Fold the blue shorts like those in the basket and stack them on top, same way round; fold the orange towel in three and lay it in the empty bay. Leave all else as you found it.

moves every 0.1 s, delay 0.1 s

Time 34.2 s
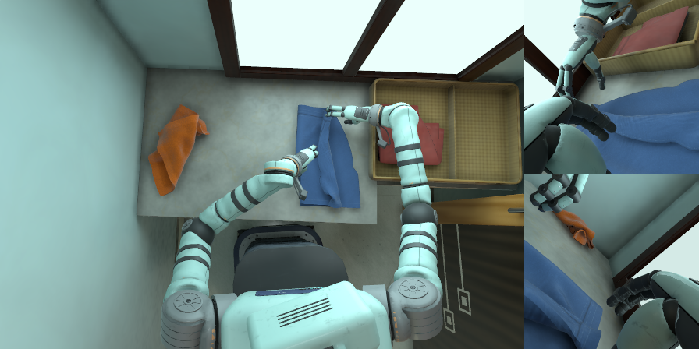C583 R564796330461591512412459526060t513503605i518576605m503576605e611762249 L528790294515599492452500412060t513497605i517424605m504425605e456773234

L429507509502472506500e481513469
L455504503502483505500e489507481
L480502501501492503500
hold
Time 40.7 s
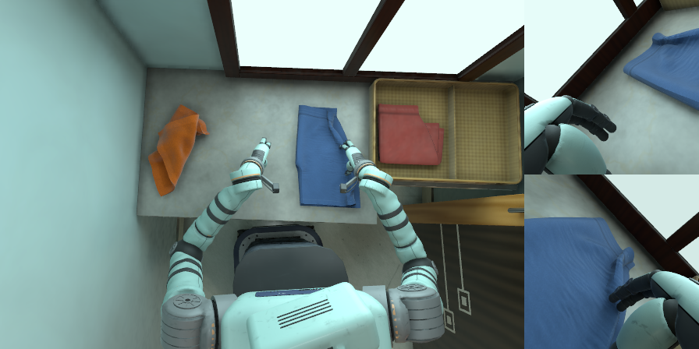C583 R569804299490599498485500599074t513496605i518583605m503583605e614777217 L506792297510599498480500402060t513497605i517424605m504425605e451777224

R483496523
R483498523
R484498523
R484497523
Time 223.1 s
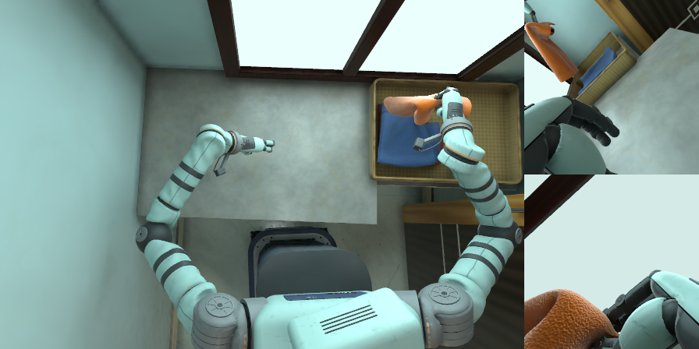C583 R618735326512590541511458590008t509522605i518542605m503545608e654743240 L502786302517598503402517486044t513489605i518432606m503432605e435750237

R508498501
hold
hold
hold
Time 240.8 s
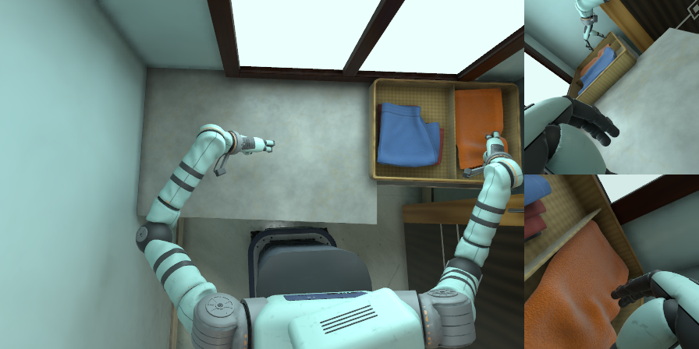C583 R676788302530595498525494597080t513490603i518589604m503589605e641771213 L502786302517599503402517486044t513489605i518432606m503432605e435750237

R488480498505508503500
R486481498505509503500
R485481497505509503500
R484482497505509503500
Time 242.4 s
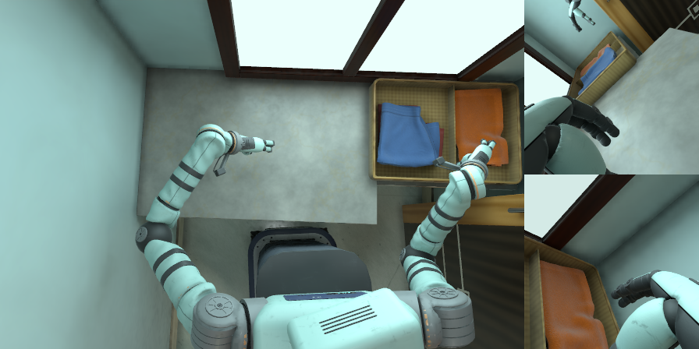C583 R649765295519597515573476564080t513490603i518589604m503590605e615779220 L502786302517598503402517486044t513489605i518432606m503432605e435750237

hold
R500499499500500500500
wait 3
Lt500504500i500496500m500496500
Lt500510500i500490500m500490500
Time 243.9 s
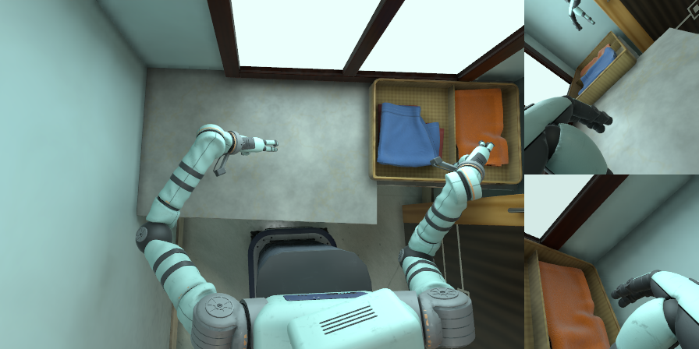C583 R648765294519597516574476562080t513490603i518589604m503590605e615779220 L502786302517598503402517486080t513510603i518411604m503411605e435750237

hold
hold
hold
hold
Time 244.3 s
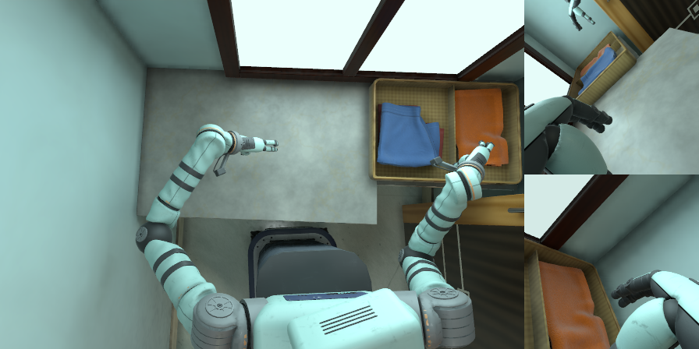C583 R648765294519597516574476562080t513490603i518589604m503590605e615779220 L502786302517598503402517486080t512510603i518411604m503411605e435750237

hold
hold
hold
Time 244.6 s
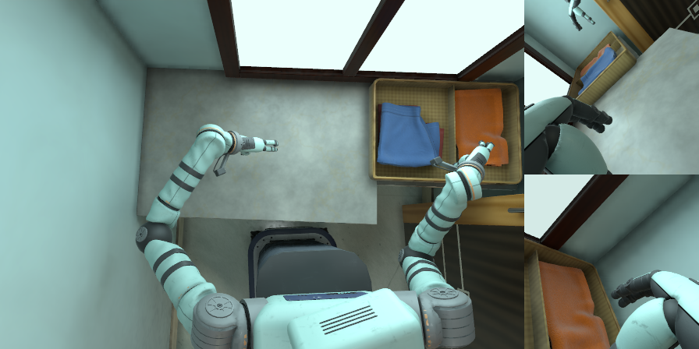C583 R648765294519597516574476562080t513490603i518589604m503590605e615779220 L502786302517598503402517486080t512510603i518411604m503411605e435750237

hold
hold
hold
hold
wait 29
done
